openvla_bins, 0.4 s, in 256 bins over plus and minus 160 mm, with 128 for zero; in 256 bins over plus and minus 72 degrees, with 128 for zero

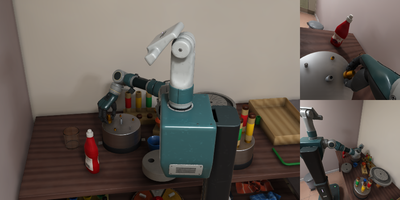R -208 98 1911, 0 86 51, -74 34 -58, 25, tips 15 25 124, 24 64 125, 7 65 125, -10 40 66, -21 39 59. Base. Camera 2010, 1 -86 -51

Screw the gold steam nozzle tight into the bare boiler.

128 127 129 128 193 167 22 128 134 126 127 124 126 127 123 126 128 128 126 129 129 126 128 128 128
